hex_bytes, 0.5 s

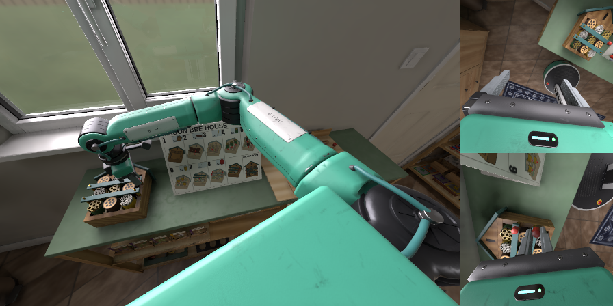R -334 473 298, 1 100 0, 56 -1 -83, 16. L -651 210 64, 0 100 0, 88 0 48, 110. Base. Head -28 48. Camera 652, 0 74 67, 100 0 0

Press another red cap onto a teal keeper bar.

6C27A79567FC7FB803FFF7FF8027FF800800800000800800800800800
